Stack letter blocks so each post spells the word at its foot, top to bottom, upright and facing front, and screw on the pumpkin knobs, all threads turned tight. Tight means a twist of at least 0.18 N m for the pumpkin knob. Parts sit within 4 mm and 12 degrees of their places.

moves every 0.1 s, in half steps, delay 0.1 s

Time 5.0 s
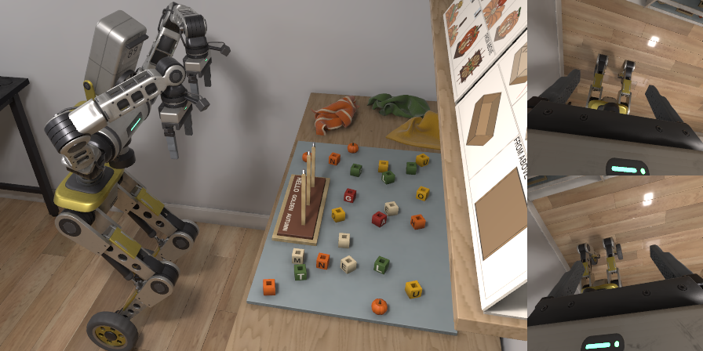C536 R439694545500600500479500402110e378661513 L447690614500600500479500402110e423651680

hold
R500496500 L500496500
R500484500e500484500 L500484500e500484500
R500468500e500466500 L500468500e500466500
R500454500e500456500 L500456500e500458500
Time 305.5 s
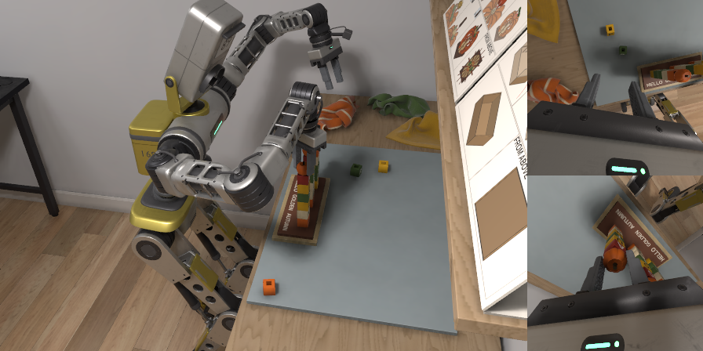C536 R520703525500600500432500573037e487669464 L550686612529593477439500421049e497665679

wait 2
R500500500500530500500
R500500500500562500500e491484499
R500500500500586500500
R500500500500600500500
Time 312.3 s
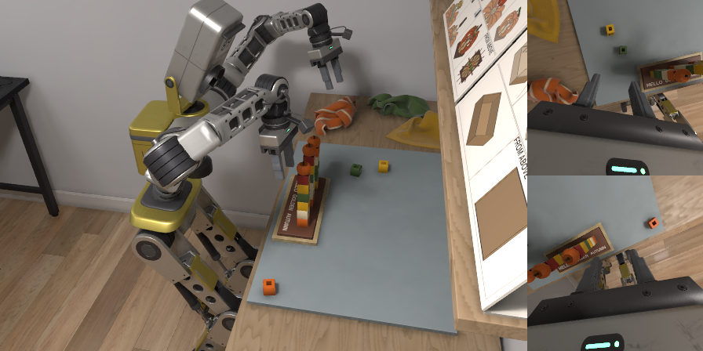C536 R508687502513599494456500410048e450645455 L550686612529593477439500421049e497665679

hold
hold
hold
hold
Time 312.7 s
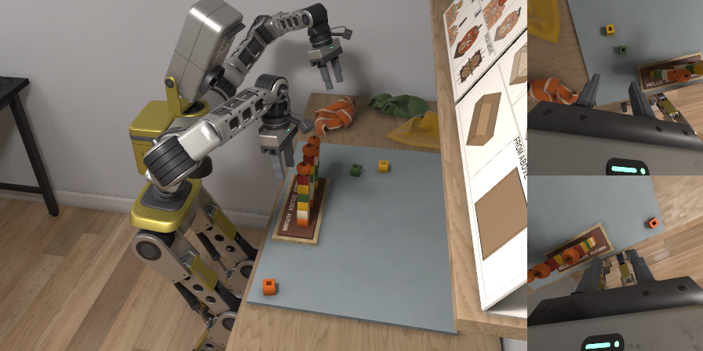C536 R508687502512599494456500410048e450645455 L550686612529593477439500421049e497665679

done
